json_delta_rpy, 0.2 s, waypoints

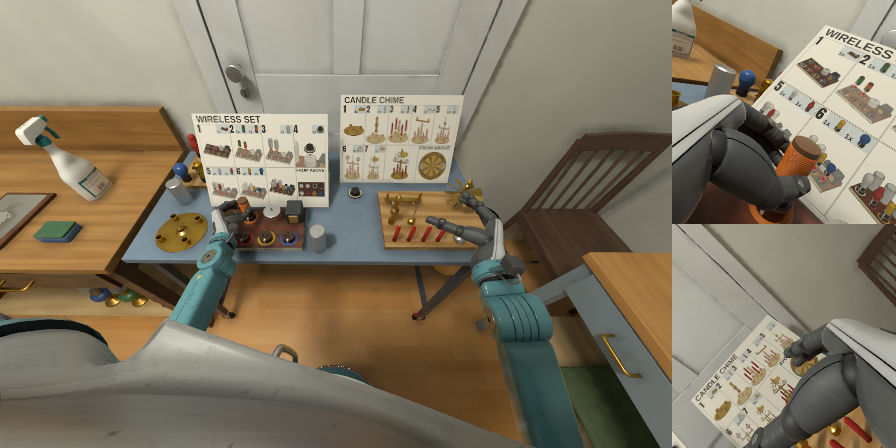R 491 -120 261, 61 79 -6, 79 -61 -6, 96, tips 15 -12 123, 21 106 124, 4 106 125. L 498 434 78, 93 -18 -33, -22 -97 -10, 23, tips 18 -28 124, 21 -67 125, 4 -65 125. Base. Camera 122 21 625, 58 17 -80, 28 -96 0

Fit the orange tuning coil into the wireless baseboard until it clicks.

{"right": {"position": {"x": 0.4, "y": 0.2, "z": 0.2}}, "left": {"position": {"x": 1.3, "y": -0.6, "z": 3.9}, "rotation": {"roll": -0.2, "pitch": 0.4, "yaw": 0.6}, "grip": 0.08, "thumb": {"thumb_x": 0.2, "thumb_y": -32.4, "thumb_z": -13.1}, "index": {"index_x": -0.9, "index_y": 21.0, "index_z": -7.4}, "middle": {"middle_x": 0.0, "middle_y": 10.7, "middle_z": -3.7}}}
